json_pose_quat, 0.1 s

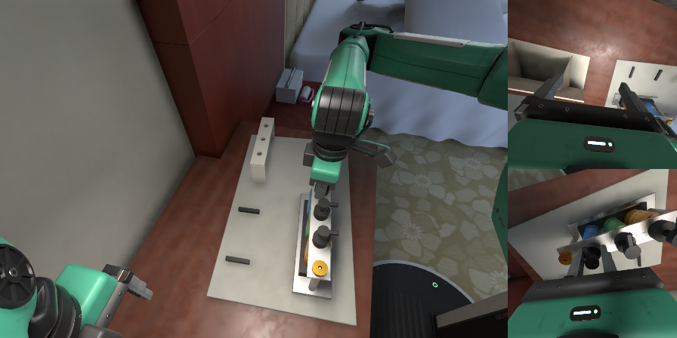R 442 -111 947, 0 0 -100, 8 100 -1, 31. L 662 253 1062, 0 0 -100, 0 -100 0, 110. Camera 472 227 1414, 22 -59 -78, -96 -26 -7
{"right": {"position": [0.442, -0.111, 0.947], "rotation": [0.002, -0.042, -0.999, 0.002], "gripper": 0.031}, "left": {"position": [0.662, 0.253, 1.062], "rotation": [0.000, -1.000, 0.000, 0.001], "gripper": 0.110}}

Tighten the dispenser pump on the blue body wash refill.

{"right": {"position": [0.443, -0.112, 0.940], "rotation": [0.003, -0.063, -0.998, 0.003], "gripper": 0.000}, "left": {"position": [0.662, 0.252, 1.062]}}
